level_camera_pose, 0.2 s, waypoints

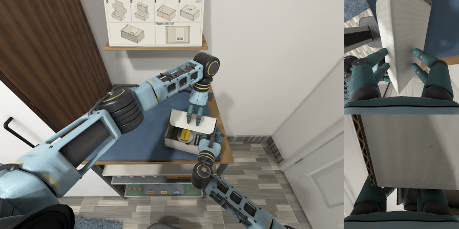R 182 526 374, 38 12 92, -92 -2 38, 0, tips 19 -8 130, 19 4 129, -19 7 130, -19 -6 130. L 96 462 404, -6 99 -16, 32 17 93, 48, tips 19 30 131, 19 -35 131, -19 -35 132, -19 30 131. Base. Head 14 48. Camera 647, 0 74 67, 100 0 0
R546632343538512592408498538000t500500500i500500500m500500500r500500500 L524615351494599484532517593048t500500500i500500500m500500500r500500500 B500500500 E500500

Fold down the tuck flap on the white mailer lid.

R545631343538512592408498538000t500507497i500489495m500489495r500512494 L524617351494599485532516593032i500508500m500507499
